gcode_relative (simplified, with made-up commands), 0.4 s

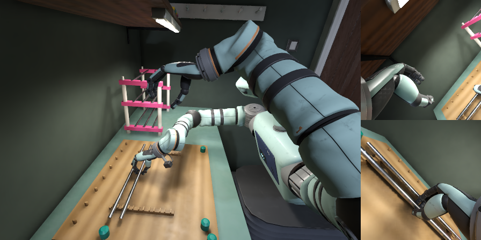R 655 40 30, 21 0 -98, 98 -1 21, 11, tips 13 28 105, 18 52 106, 3 52 106. L 541 170 385, 42 -7 -90, -89 16 -43, 40, tips 13 -11 105, 17 -64 105, 4 -65 106. Base. Camera 483 554 512, 4 -90 -42, -100 -6 4

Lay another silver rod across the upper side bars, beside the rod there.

T1 G91 G1 X0.0 Y0.0 Z0.0 A0.0 B0.0 C0.0 S0.0
T1 M100 (thumb) 0.5 5.5 -1.8
T1 M100 (middle) 0.0 -1.3 -0.9
T2 G91 G1 X0.0 Y0.0 Z0.0 A0.0 B0.0 C0.0 S40.6
